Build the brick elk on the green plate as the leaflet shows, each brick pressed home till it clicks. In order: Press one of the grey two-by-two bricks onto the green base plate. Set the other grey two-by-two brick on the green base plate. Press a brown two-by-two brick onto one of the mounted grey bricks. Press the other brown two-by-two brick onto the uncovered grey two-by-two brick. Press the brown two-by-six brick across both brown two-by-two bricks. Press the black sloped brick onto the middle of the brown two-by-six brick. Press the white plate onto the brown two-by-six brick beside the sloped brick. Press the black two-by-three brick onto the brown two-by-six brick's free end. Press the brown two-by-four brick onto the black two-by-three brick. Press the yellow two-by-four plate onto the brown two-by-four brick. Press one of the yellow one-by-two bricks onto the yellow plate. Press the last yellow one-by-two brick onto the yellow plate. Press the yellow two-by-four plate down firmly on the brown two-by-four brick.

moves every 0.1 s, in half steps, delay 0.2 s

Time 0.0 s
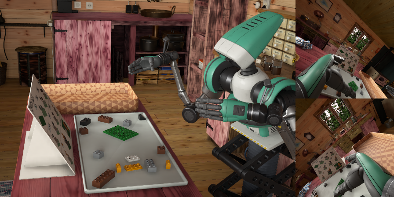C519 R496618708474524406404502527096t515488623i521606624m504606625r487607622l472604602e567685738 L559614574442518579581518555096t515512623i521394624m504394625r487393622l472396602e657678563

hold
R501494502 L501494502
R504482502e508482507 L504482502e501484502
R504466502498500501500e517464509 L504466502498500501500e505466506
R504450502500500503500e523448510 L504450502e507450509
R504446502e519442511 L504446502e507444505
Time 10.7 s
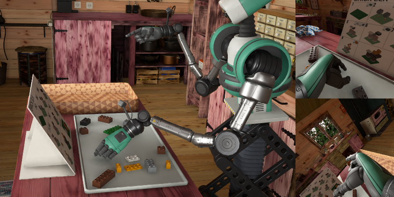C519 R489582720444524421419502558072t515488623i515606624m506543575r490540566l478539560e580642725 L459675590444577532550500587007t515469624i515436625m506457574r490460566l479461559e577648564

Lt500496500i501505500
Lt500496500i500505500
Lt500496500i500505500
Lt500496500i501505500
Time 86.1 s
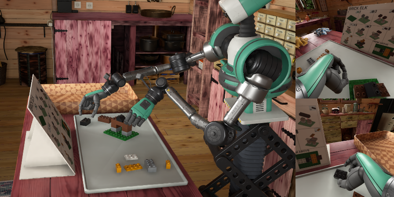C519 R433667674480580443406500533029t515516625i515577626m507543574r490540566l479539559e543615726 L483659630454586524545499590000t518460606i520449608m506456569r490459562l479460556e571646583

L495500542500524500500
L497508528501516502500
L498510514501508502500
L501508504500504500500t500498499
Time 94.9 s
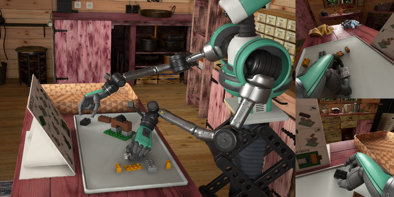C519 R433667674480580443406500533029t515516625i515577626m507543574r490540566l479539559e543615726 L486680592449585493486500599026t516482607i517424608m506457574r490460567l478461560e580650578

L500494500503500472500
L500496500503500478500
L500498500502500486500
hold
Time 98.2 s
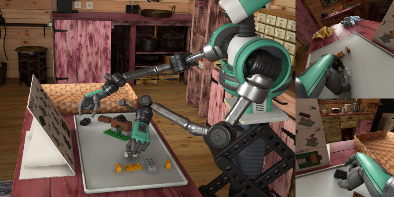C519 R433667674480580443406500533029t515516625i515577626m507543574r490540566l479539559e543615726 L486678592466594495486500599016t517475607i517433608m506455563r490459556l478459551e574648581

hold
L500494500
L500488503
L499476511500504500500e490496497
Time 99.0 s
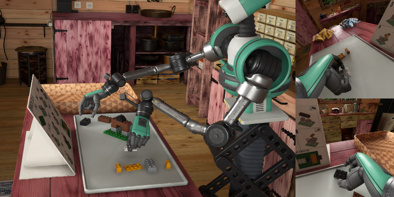C519 R433667674480580443406500533029t515516625i515577626m507543574r490540566l479539559e543615726 L486671596466594497493500600016t517475607i517433608m506455563r490457556l478459551e572647581

L493464572502536499500e477488493
L492468575500538500500e476486496
L492472575500538500500e481490505
L492474577503538500500e480490510
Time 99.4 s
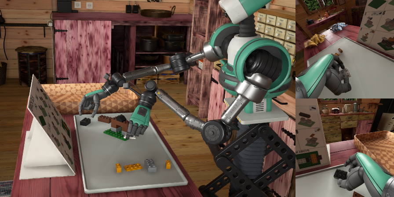C519 R433667674480580443406500533029t515516625i515577626m507543574r490540566l479539559e543615726 L485664611467594506518500598016t517475607i517433608m506455563r490457556l478459551e568645581

L492476580503538500500e471484502
L492480580502538499500e468478498
L491484576502538499500e465474497
L493490566502532499500e473480501
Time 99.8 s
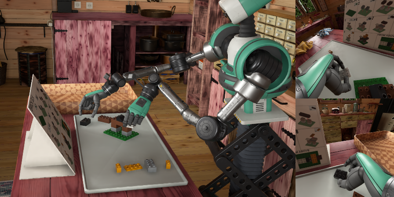C519 R433667674480580443406500533029t515516625i515577626m507543574r490540566l479539559e543615726 L483660627470594515544499590016t517475607i517433608m506455563r490457556l478459551e562641582

L495498555503526500500e477484500
L497506538503518500500e485488497
L497510522501512502500e489492493
L500508510500506500500
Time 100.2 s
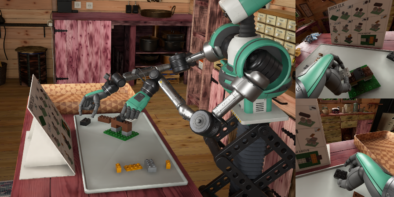C519 R433667674480580443406500533029t515516625i515577626m507543574r490540566l479539559e543615726 L482659639474594521560498580016t517475607i517433608m506455563r490457556l478459551e557638582

L500504503
hold
hold
R499504493 L503504500501500502500
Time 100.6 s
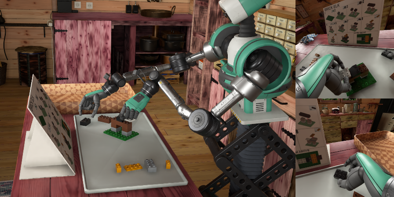C519 R433667674480580443406500533029t515516625i515577626m507543574r490540566l479539559e543615726 L482660641475594522562498578016t517475607i517433608m506455563r490457556l478459551e557637582

R498512484498500501500 L503508500500498503500
R497522480 L501512502500498503500
R495526484t500503500i500496500 L500512503
R496524488t500505500i500494500 L498508504
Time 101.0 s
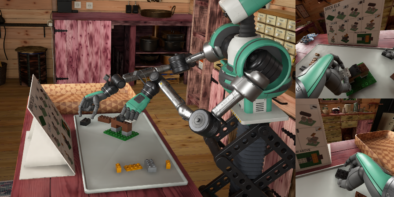C519 R433669671480579442406500533029t515516625i515577626m507543574r490540566l479539559e543616724 L483662641474594522561499579016t517475607i517433608m506455563r490457556l478459551e557638582

R497518490t500505500i500494500 L498504501
R498510494t500505500i500493500 L498504501
Rt500505500i500494500 L500506500
R501500502t500504500i500493500 L500508500
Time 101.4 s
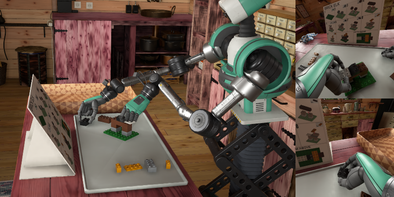C519 R432673669480579442406500533020t515521625i515570626m507543574r490540566l479539559e542618721 L482663641473594522561499579016t517475607i517433608m506455563r490457556l478459551e558638582

Rt500505500i500493500 L500512500
Rt500504499i500495498 L500516500
Rt500509498i501491497m500500498r500500497l500500498 L500516500
Rt501513497i502488496m500500497 L500514500t498495497l500499500
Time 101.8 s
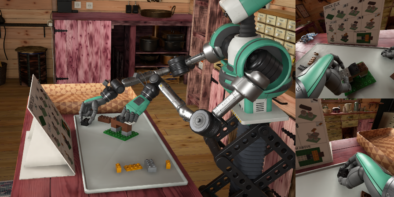C519 R432673669480579442406500533017t515523625i515566627m507543574r490540566l479539559e542618721 L482664641473594522561499579016t517475607i517433608m506455563r490457556l478459551e558638582

Ri502489497m500500497r500500497l501500497
Rt501513497i502488497m500500497r500500497
Rm500500497r500500497l501501498
Rm500500497r500500497l500500498
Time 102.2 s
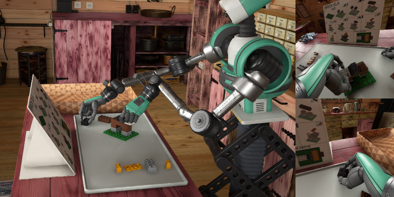C519 R432673670480579442406500533015t515524624i515566626m507543570r490540562l479539556e542618721 L482665641473594522561499579016t517475606i517433607m506455563r490457556l478458551e558638582

hold
R497500500m500500497r500501497l500500498
hold
R496502498m500500497r500501497l500501498
hold
Rm500501498r500501498l500501498
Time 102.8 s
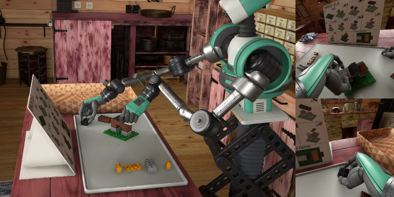C519 R432673670480579442406500533015t515524624i515566626m507543566r490541558l478540553e541618720 L482665641473594522561499579016t517475606i517433607m506455563r490457556l478458551e558638582

hold
L500508500t499498499i501504499
L500504500t500501500i500501500
L500500500i500499500
L500498500t500502500i500498500
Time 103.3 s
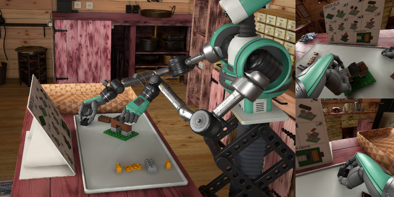C519 R431674669480579442406500533016t515524624i515566626m507544564r490542556l478541551e541618720 L482665641473594522561499579016t517475606i518433607m506455563r490457556l478458551e558638582

L500496500t499503500i499497500
L500492500i499496500m500501505r500502504l501502502
L500490500t500495500i500505500m500501511r500503510l501503509
L501490502t501495500i501505500
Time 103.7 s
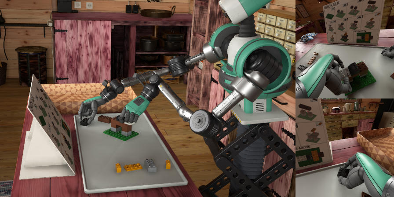C519 R431674669480579442406500533016t515524624i515566626m507544564r490542556l478541551e541618720 L482664641473594522561499579020t517478606i517430607m506456563r490457556l478458551e558638582

L501492504
Lt500497500i500505500
L500500500t500498500i500505500m500500501
L502504499t500498500i500505500
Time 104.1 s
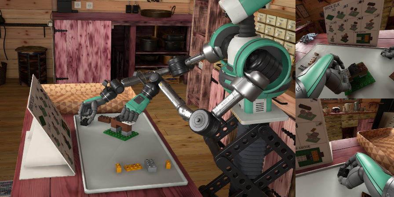C519 R431674669480579442406500533016t515524624i515566626m507544564r490542556l478541551e541618720 L482662642473594522561499579012t517473606i518435608m506457574r490460566l479461560e557638583

L500508500t500497500i500505500
L500512500t500496500i500505500
L500516500t500496500i500505500
L501520502t500496500i500504501
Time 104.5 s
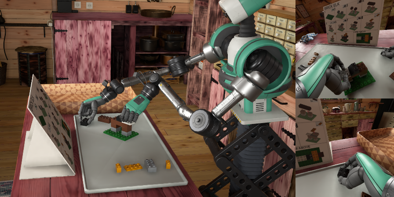C519 R431674669480579442406500533016t515524624i515566626m507544564r490542556l478541551e541618720 L482664642473594522561499579005t517469606i518442607m506457574r490460566l479461560e558638583

R500500500 L501524502t500497500i500504501
L502528503t500497500
Lt499496501i500503502
L500528503t499496501i500503502
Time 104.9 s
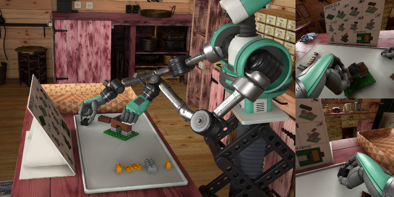C519 R432673669480579442406500533016t515524624i515566626m507544564r490542556l478541551e541618720 L482664641472593522561500579000t518466605i519446606m506457574r490460566l479461560e558638583

hold
L500528503t499496501
Li500502502
R496498501t502519495i503480494r500501500 L500522503
R496494501t502527492i504473490 L499508498e495496497
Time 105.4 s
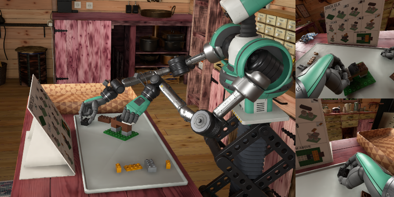C519 R432673669480579442406500533016t515524624i515566626m507544564r490542556l478541551e541618720 L482664642472593523561499579000t519462605i520449605m506457574r490460566l479461560e558638583

R499484498500498500500t502527491l500501500 L498500497t499499502
R506476495500494500500t502528490i505473489 L496496498t499498501
R515470493500486500500m500501499 L499490498t499497501
R521470491500476500500 L500484500t499500500
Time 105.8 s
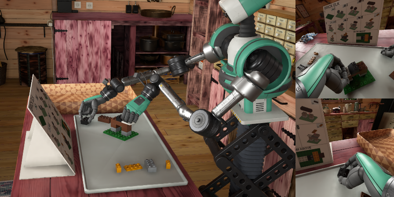C519 R432671669481579442405500532015t515525624i515565625m507544563r490543556l478542551e542617722 L482664642473594522561499579000t518461606i519449608m506457574r490460566l479461560e557638583

R524472491500468500500 L500478500t500502499i500500499
R526476487499464498500 L500474500t500506501i499494500
R529476485499462498500 L501474492500504500500t500502500i499495500
R530476484500460500500 L503476478498510501500t500507500i499490500
